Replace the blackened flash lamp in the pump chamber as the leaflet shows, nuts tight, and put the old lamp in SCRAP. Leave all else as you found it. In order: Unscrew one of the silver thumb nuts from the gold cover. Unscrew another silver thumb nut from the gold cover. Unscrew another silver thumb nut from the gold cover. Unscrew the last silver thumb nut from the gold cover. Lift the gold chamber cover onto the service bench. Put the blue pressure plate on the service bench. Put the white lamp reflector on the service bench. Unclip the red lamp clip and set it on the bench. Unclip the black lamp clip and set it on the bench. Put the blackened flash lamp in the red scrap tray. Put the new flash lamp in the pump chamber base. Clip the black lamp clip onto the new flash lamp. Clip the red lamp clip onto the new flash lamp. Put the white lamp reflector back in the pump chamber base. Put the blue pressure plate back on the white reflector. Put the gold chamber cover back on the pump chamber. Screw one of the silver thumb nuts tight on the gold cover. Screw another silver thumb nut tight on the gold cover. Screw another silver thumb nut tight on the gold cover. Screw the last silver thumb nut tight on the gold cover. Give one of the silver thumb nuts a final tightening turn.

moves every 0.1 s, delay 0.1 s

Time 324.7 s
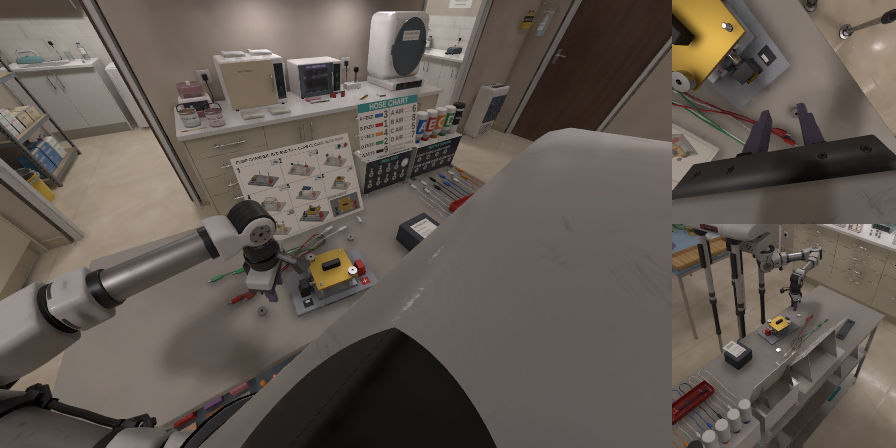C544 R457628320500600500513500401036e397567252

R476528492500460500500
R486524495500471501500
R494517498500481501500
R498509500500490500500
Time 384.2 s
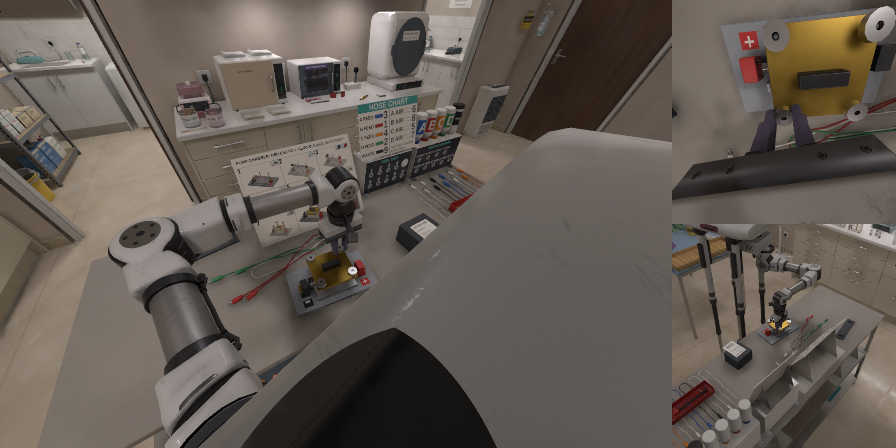C544 R501629357500600500415499448030e425570308

R500499500500499500500
R500490500500494500500
R499479499500487500500
R492475497500471500500
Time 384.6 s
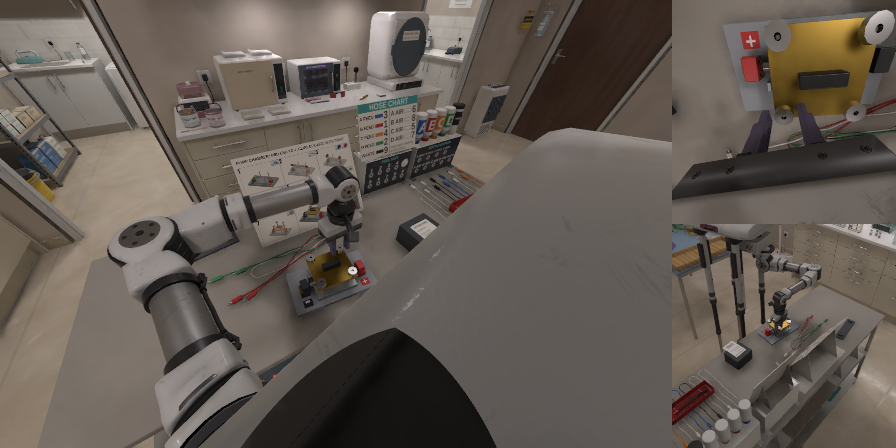C544 R501626357500600500418499442036e425568308

R484477494500454500500
R478485490500445500500
R474492488500443500500
R471497488500443500500
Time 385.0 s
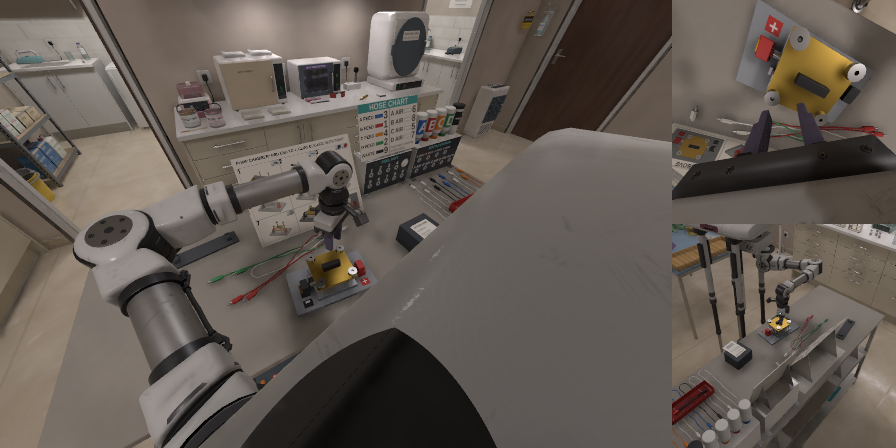C544 R492618353499600500484500401036e419561300

R471500488500444500500
R476506489500447500500
R481510491500453500500
R489508495500470500500
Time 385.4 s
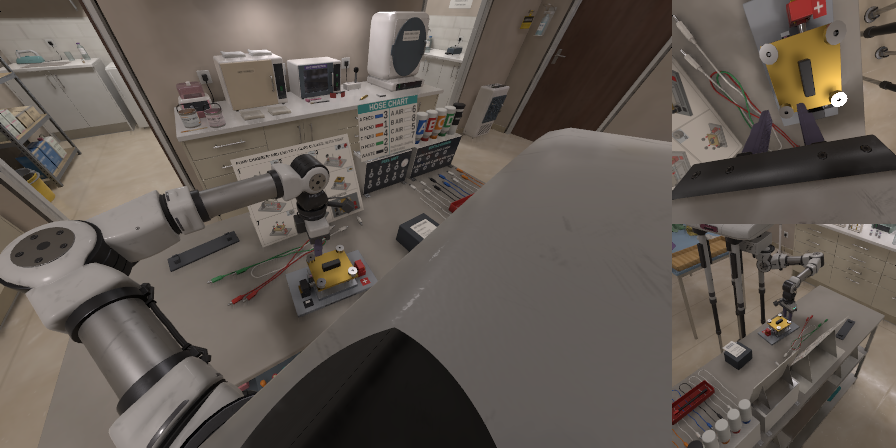C544 R482620348499600499558500419036e413557290

hold
R500500500500498500500
hold
hold
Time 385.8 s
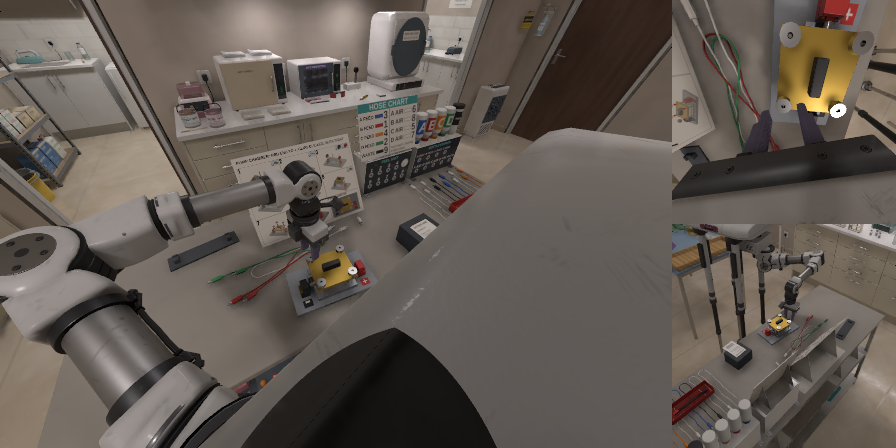C544 R481621348500600499567500425036e412557289

R500507500500501500500
R500514501500502500500
R500517501
R500515500
